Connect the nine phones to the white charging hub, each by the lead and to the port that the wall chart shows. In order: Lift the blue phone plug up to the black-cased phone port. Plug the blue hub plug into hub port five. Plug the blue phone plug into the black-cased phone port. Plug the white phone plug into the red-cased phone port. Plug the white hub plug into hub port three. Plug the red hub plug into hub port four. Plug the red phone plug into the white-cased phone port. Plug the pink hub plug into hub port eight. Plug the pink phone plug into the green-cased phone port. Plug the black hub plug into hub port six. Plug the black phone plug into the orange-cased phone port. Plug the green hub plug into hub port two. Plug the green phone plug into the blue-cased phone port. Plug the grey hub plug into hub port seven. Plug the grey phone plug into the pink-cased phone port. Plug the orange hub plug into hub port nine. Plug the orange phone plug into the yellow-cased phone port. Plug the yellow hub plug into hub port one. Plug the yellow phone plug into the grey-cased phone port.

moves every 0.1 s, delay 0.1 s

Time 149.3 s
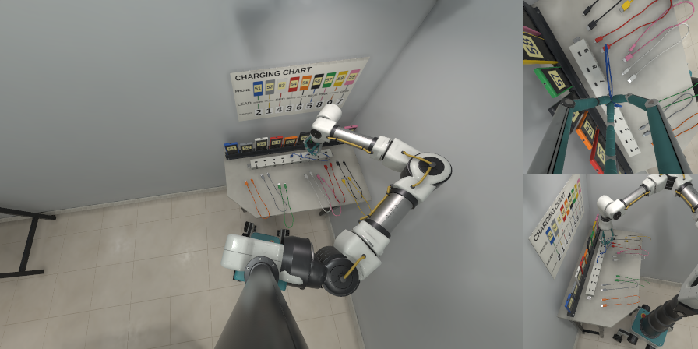C569 R568734373500600500427500431003t500493699i508505700m494503700e620636303

R494496468500508500500e512496485
R492501466500515500500e511495485
R490507466500521500500
R488511466499524500500
R488513468499525500500
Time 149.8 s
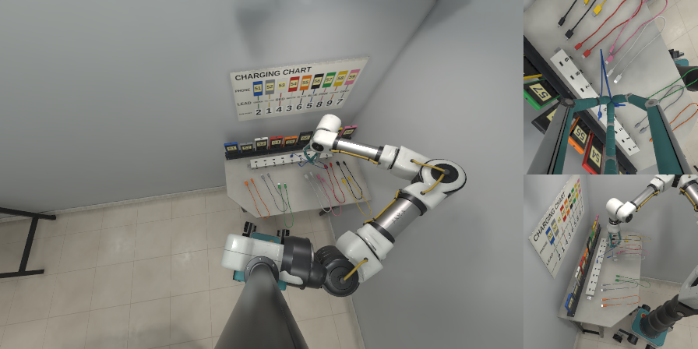C569 R564735359500600500413500450003t500493699i508505700m494503700e625633296

R489515470499523500500
R490518473500520500500
R492523479500513500500
R494527485500507500500
R495529490
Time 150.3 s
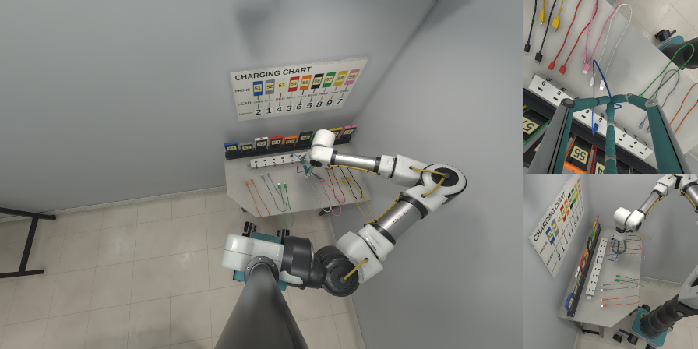C569 R561742349500600500404500473003t500493699i508505700m494503700e627636295

R495529492e501514503
R496528492e499513504
R497528491
R498524492
R499521492
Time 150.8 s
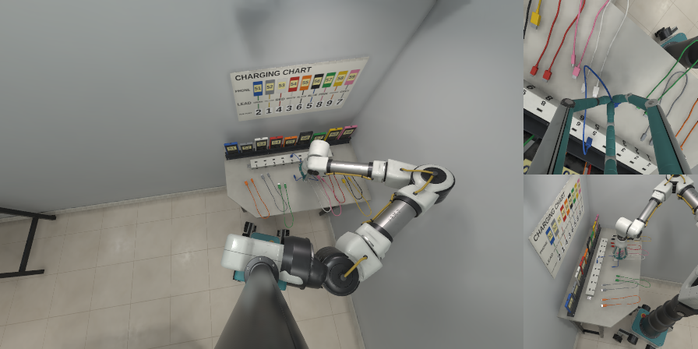C569 R560756345500600500403500474003t500493699i508505700m494503700e627644297

R499518492
R499518491
R500518491
R500517491e505517496
R500516492e506519493
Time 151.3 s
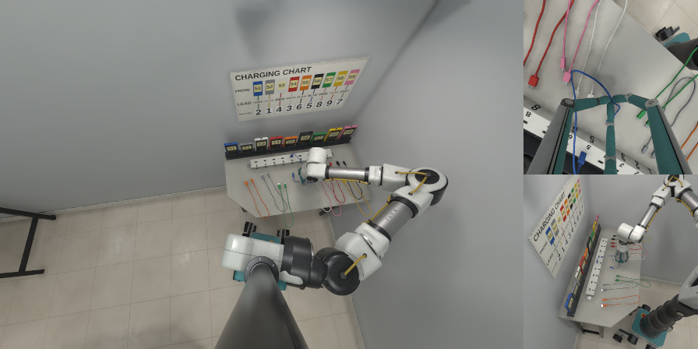C569 R560764342500600500403500474003t500493699i508505700m494503700e627648297

R500514493e505520494
R500512494e504514495
R500509495e503509496
Re502504497
hold
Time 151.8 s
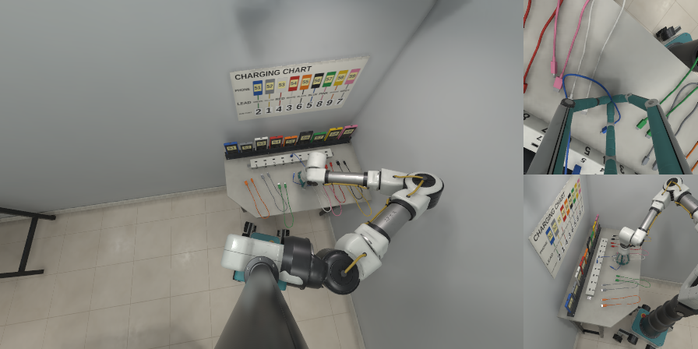C569 R560769340500600500403500474003t500493699i508505700m494503700e629654295

hold
hold
hold
hold
hold
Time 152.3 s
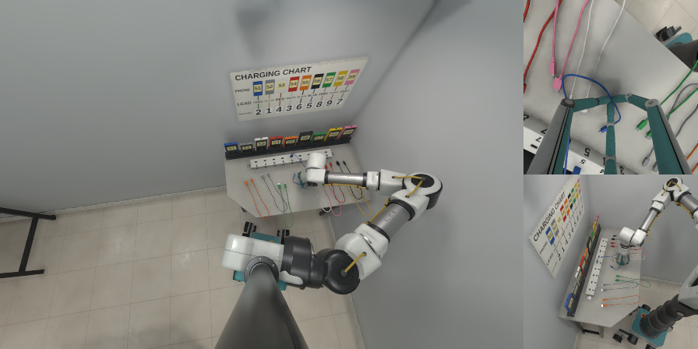C569 R561770340500600500403500474003t500493699i508505700m494503700e629655295

R499504499
R499509498m501500499
R499510498t500498500i500500499m498501500
Rt500492500i505503500m493504500
Rt500489500i508505500m490506500
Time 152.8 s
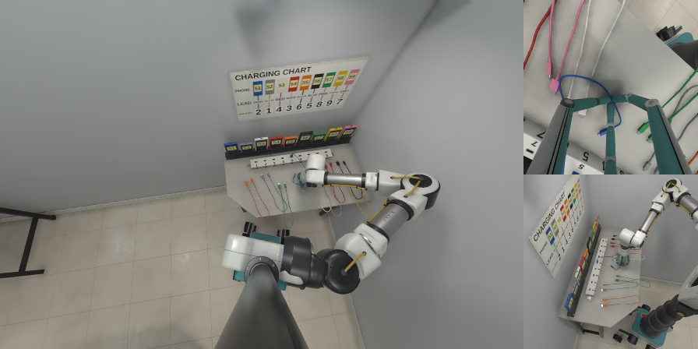C569 R561773339500600500403500474005t500492699i509505700m493503699e628657296

Rt500491500
hold
Rm498501500
Rm499501500
hold
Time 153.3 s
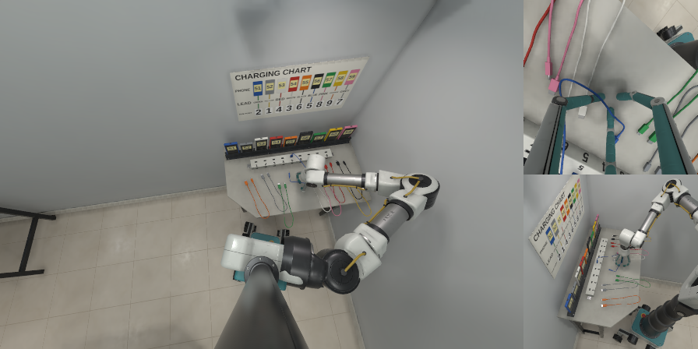C569 R561773339500600500403500474026t500481699i516510700m483509699e628657296

hold
R499498499
R499495499
R499491500
R499485500
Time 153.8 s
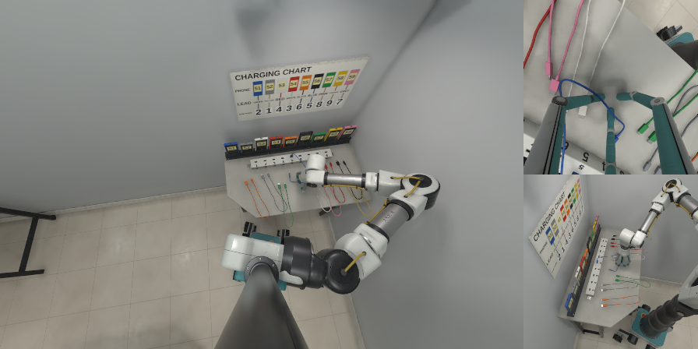C569 R561772339500600500403500474026t500481699i517510700m483510699e629656295

R498481500500501499500
R496478501500506499500
R493477503500514500500
R488477507501524500500
R485478509502532500500
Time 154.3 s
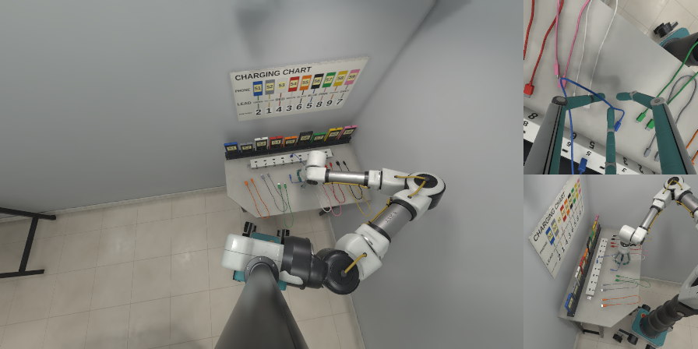C569 R559763341500600500401500488026t500481699i517510700m483510699e629653295

R484484511505534501500e497499504
R485491511508533501500
R486498510512531502500
R486500510513529503500
R488501508512525504500
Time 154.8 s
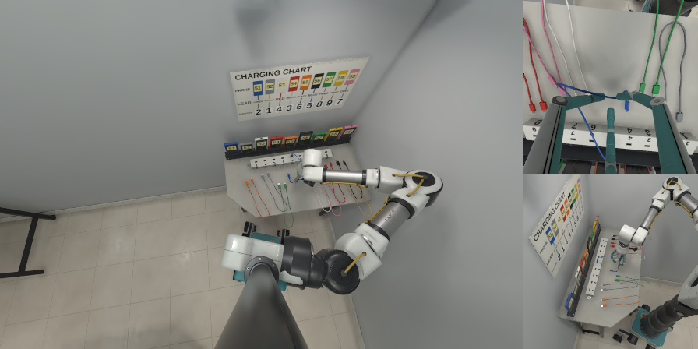C569 R554759346501599511405497532026t500481699i517510700m483510699e628653297

R490501507509519503500
R494500504506511502500
hold
hold
R499499499
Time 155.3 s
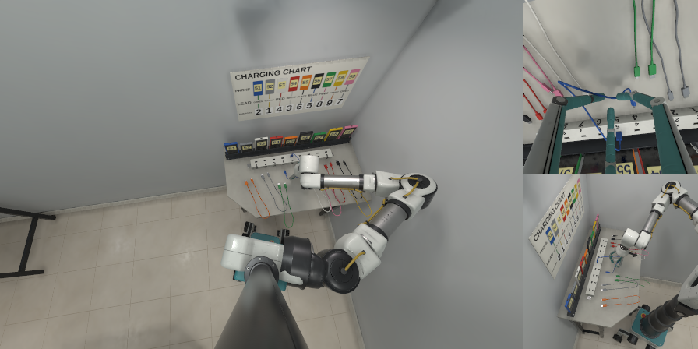C569 R551760349501598521414490551026t500481699i517510700m483510699e628659296

hold
hold
hold
R502501496497499500500
R506502492493498499500
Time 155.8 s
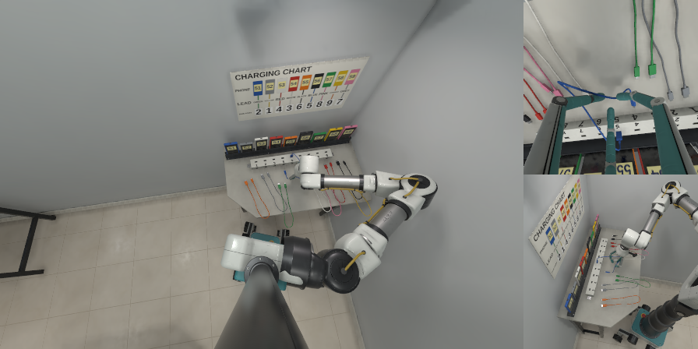C569 R551760349501598521414490550026t500481699i517510700m483510699e628659296

R510503489488496499500
R513504487486494499500
R512508486486494500500e501492499
R511511486489496500500e502495498
R509514488493498500500
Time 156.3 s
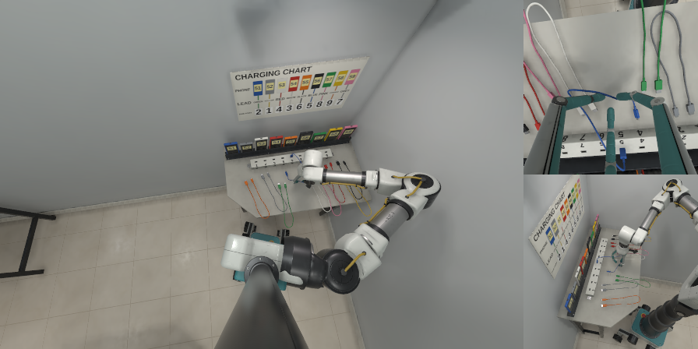C569 R556763343500600504411498545026t500481699i517510700m483510699e628657296

R507517490
R506518491
R505517492500498500500
R503513495499492500500
R501509497497485500500
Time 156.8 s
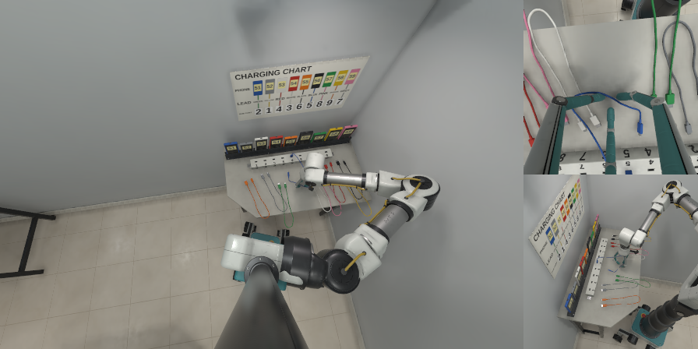C569 R559770339500600499409500542026t500481699i517510700m483510699e629659295

R498505501495477500500
R497502503493471500500
R497500505493469500500e487492516
R497499504492469501500e487490516
R496498504492469502500
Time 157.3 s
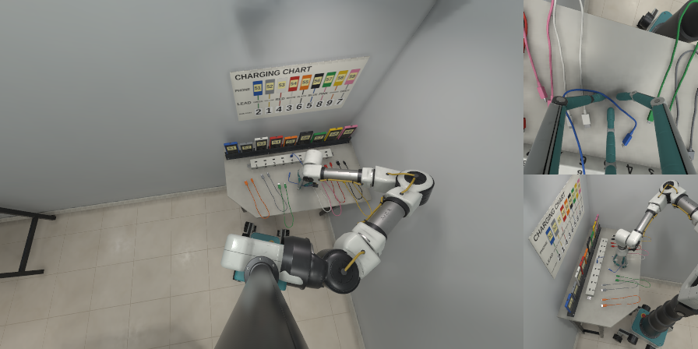C569 R559772339501600491400502508026t500481699i517510700m483510699e626658299

R496498504492470503500
R496493505495477502500
R496489505497485501500
R496485504
R496482504499497500500
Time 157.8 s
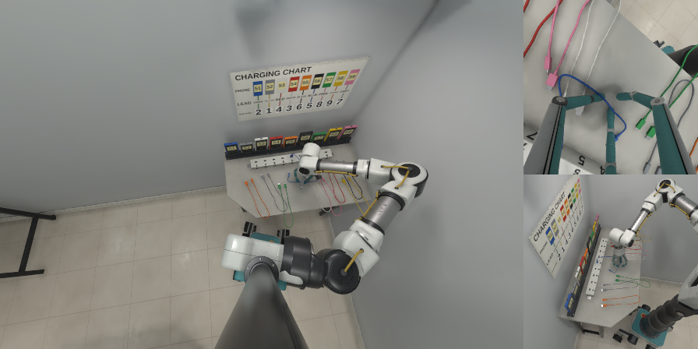C569 R558770341503599483404498473026t500481699i517510700m483510699e621655304

R496479505
R495477505
R495476505
R495476504
R496478504e499486500
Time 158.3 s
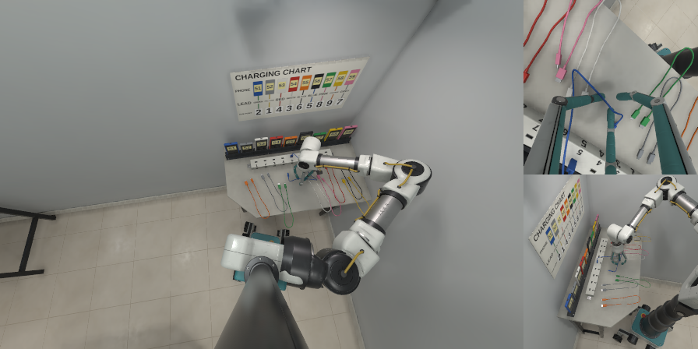C569 R557762343503598483404498471026t500481699i517510700m483510699e620651305

R496483502
R497489501
hold
hold
hold
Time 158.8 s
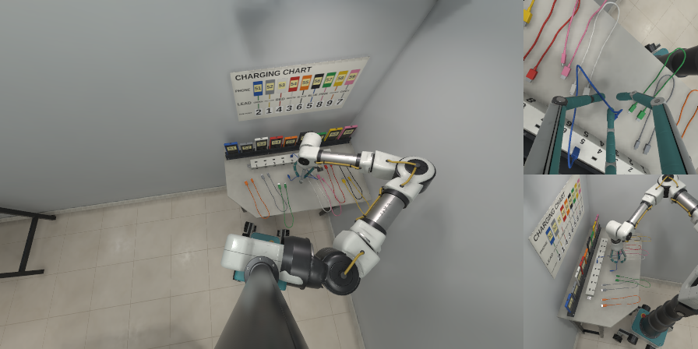C569 R556756344503598483404498471026t500481699i517510700m483510699e620647305

hold
hold
hold
hold
hold
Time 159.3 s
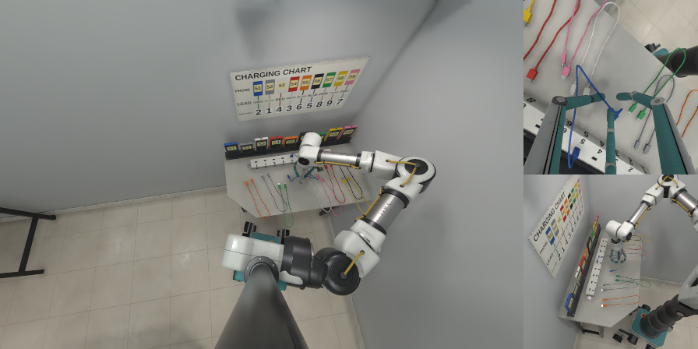C569 R556756344503598483404498471026t500481699i517510700m483510699e620647305

hold
hold
hold
hold
hold
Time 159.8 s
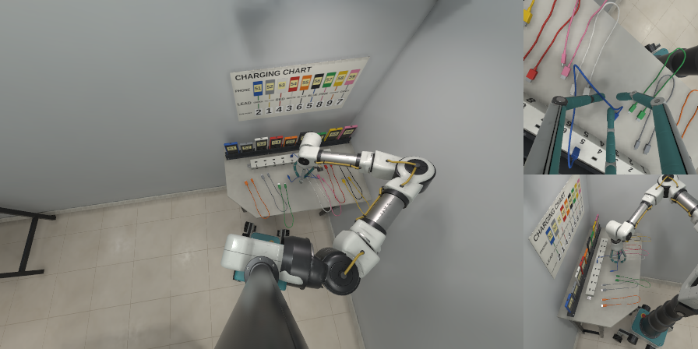C569 R556756344503598483404498471026t500481699i517510700m483510699e620647305

hold
hold
hold
hold
R499500498505500500500t500496500i504502500m496502500
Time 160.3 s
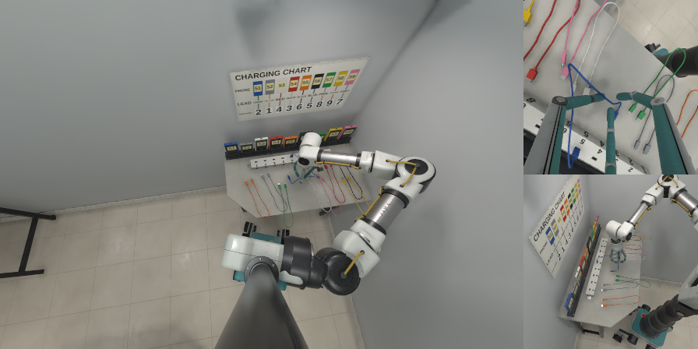C569 R556756344503598483404498471026t500481699i517510700m483510699e620647305

R500502496510500500500t500490500i509505500m491505500
R500505493517500500500t500489500i510505500m491505500
R500506491522500500500
R499508490525499501500
R499509490526499501500m499501500
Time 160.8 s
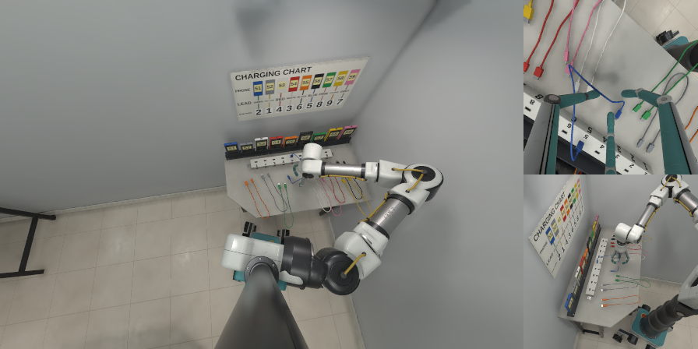C569 R556759344503600507404505471049t500469700i527515700m473515700e627650297

R498509489526499501500
R498509490526500501500e524546460
R499509491526500501500
R499508493525500501500e517550458
R499505497520499500500e511538467
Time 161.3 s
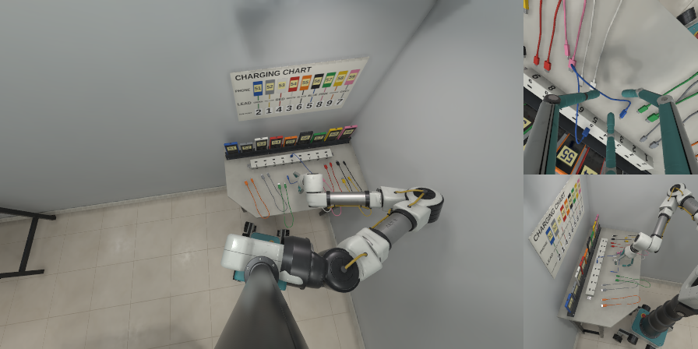C569 R556763343502590543404514475050t500469700i527515700m473516700e635668283

R498500503513499500500e507525477
R499496509507500500500
R499495512
R499492512
R499490511
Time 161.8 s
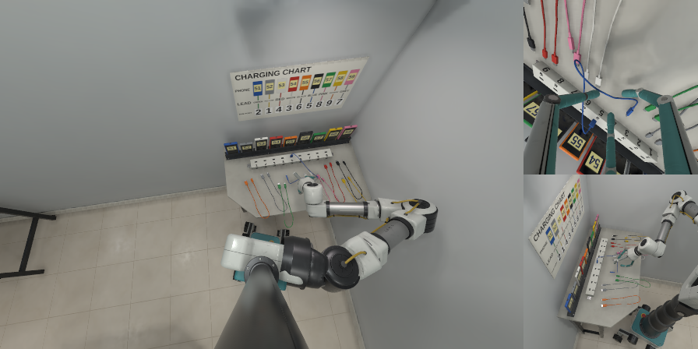C569 R556762346501585553404516476050t500469700i527515700m473516700e636674279

R499484509
R498480507
R498478505
R498481503
R499488501
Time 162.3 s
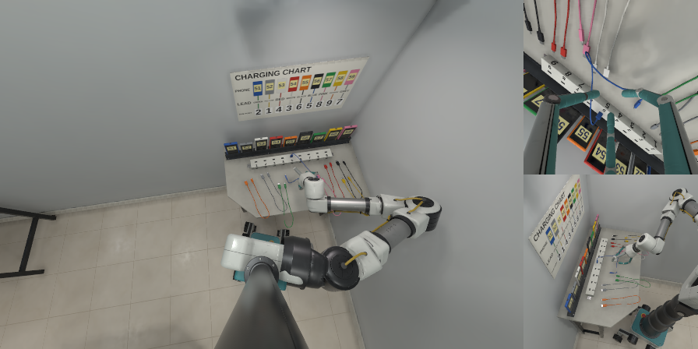C569 R556755350501585553404516476050t500469700i527515700m473516700e636671280

hold
hold
hold
R498499499
hold
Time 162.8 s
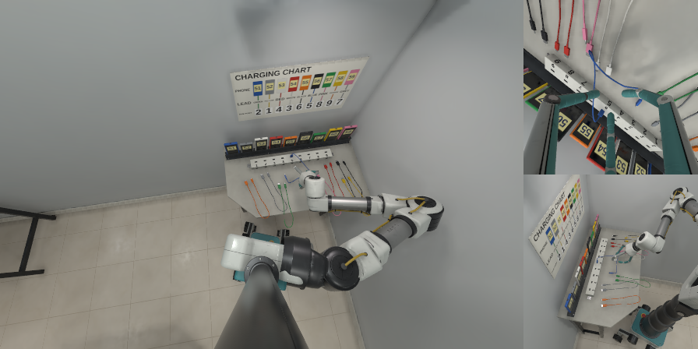C569 R556753350501585553404516476050t500469700i527515700m473516700e637669280

hold
hold
hold
hold
hold
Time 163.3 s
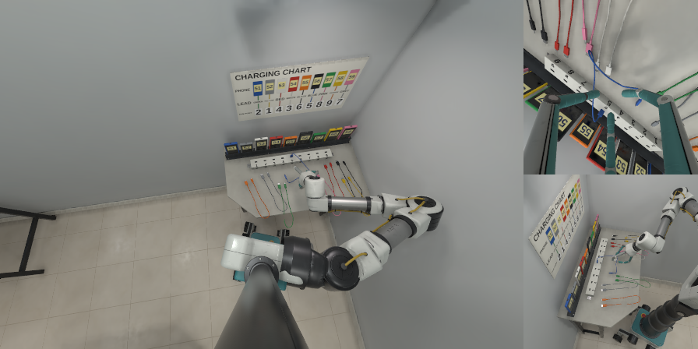C569 R556753350501585553404516476050t500469700i527515700m473516700e637669280

hold
hold
hold
hold
hold
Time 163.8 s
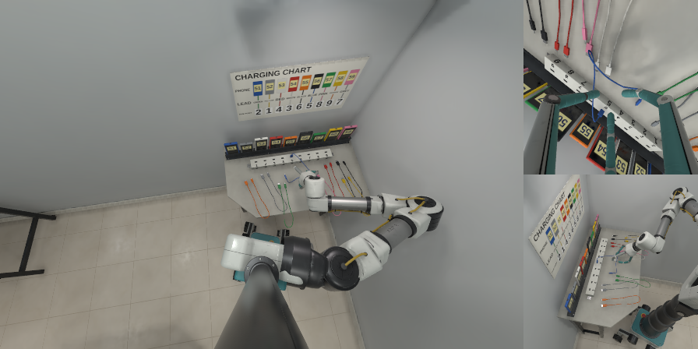C569 R556753350501585553404516476050t500469700i527515700m473516700e637669280

hold
hold
hold
hold
hold
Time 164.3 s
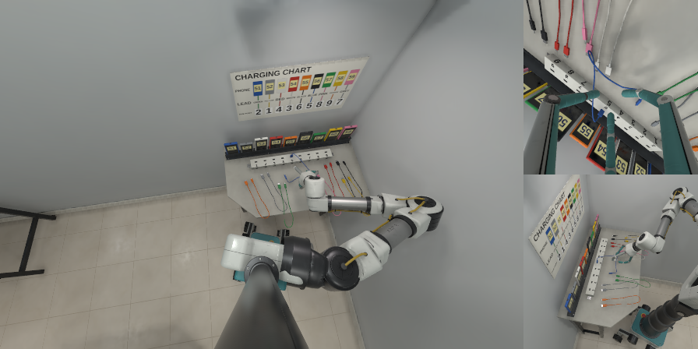C569 R556753350501585553404516476050t500469700i527515700m473516700e637669280

hold
hold
R497499499t500501500i498499500m501499500
R494499500t500507500i493497500m506496500
R490499500t500512500i489494500m510494500
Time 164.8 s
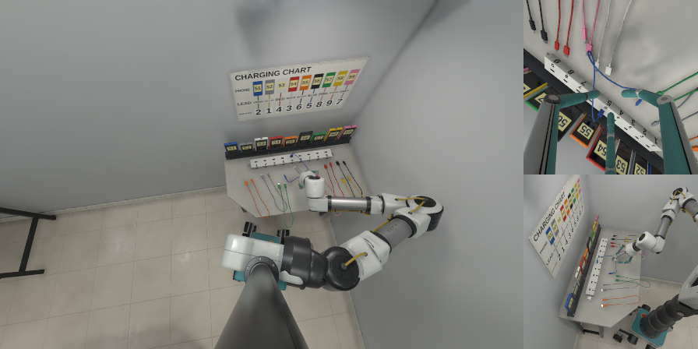C569 R555753350501585553404516476045t500471700i525514700m475514700e636670281

R487499501t500512500i490495500m510494500
R484499501t500511497i486491495m514492496
R482499501t500501500i498499500m501499500e493500514
R483500501t500499501i502501501m499501501
R484500501498501501500
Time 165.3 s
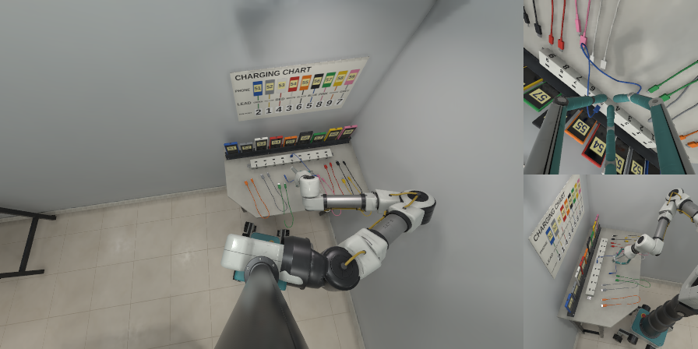C569 R550753351501585553404516476018t500483699i512507698m487507698e633671286

R484502501495504503500
R485504502491507504500
R486506503488510506500
R487507504485512507500
R488507503485513507500
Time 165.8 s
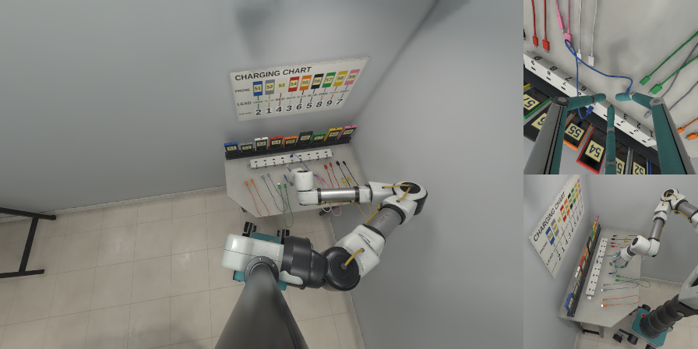C569 R544756351501590544402509483022t500483700i515509699m485509699e629670293

R489508503484513506500
R488508503484513505500
R488508504484514505500
R488508504484514504500
R489508503485513504500
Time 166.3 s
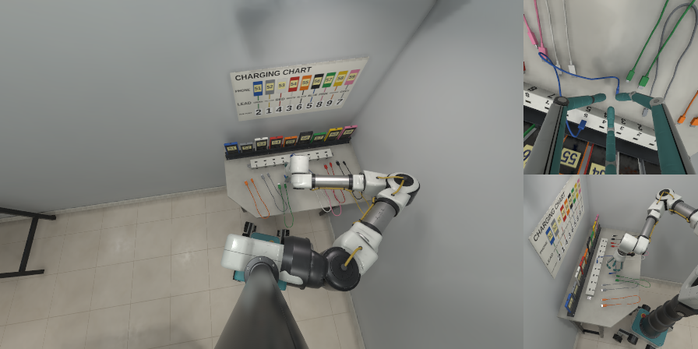C569 R539760351499598521400498502022t500483700i515509699m485509699e623669301

R491506502488510502500
R493504501492507502500
R496502500495504501500
hold
hold
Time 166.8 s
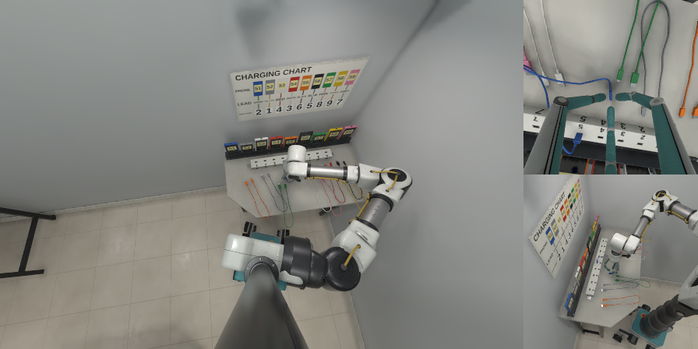C569 R537763351497600507401496515022t500483700i515509699m485509699e618669306

hold
R499502502495500497500t500497500i502501500m498501500
R499505504489499494500i503502500m497501500e481492519
R498508507483498492500
R498509508481497492500
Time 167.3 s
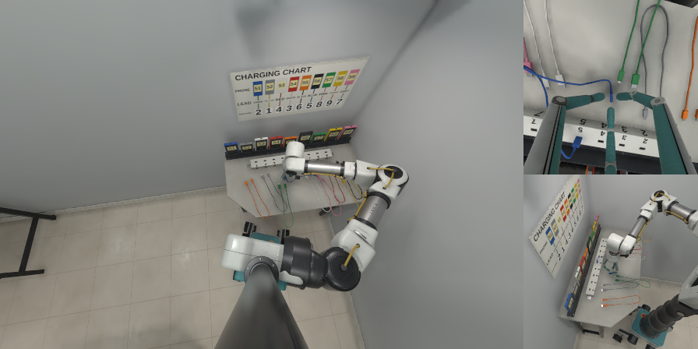C569 R537764352501600499401501515027t500480700i517510699m483510700e615669309

R498509507482498493500
R498508505485498494500
R499507502491499496500
R499506500
R500503499499500499500
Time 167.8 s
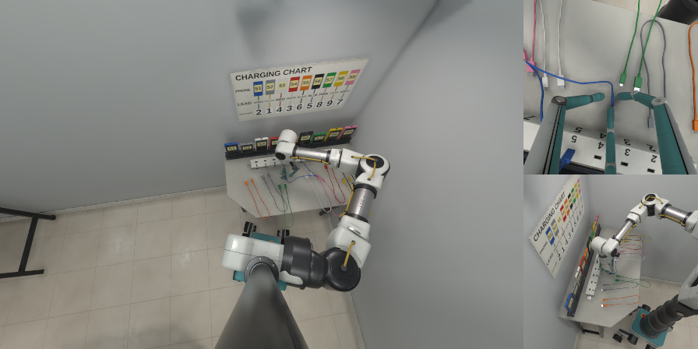C569 R538768352510597477401513511028t500480700i518511699m482510700e602669318

hold
hold
hold
R498501499
R497503499
R497504499
